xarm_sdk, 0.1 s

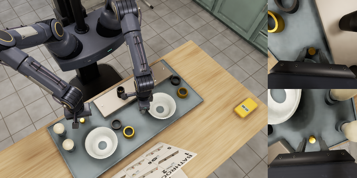R 477 -292 28, 0 0 -100, -41 -91 0, 42. L 592 -20 27, 0 0 -100, -88 48 0, 42. Base. Camera 948 -348 1006, -41 31 -86, 59 80 1
right.set_servo_cartesian([476.5, -292.3, 28.0, 179.8, 0.1, -24.1])
right.set_gripper_position(326)
left.set_servo_cartesian([591.6, -20.3, 27.3, 179.9, 0.0, -118.7])
left.set_gripper_position(322)
base.move(0.0, 0.0, 0.0)

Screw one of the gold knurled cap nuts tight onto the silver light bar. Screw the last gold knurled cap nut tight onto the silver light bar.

right.set_servo_cartesian([476.5, -292.8, 27.7, 180.0, -0.3, -24.1])
right.set_gripper_position(133)
left.set_servo_cartesian([591.8, -20.2, 27.4, 179.8, 0.0, -118.7])
left.set_gripper_position(137)
base.move(0.1, 0.0, 0.0)
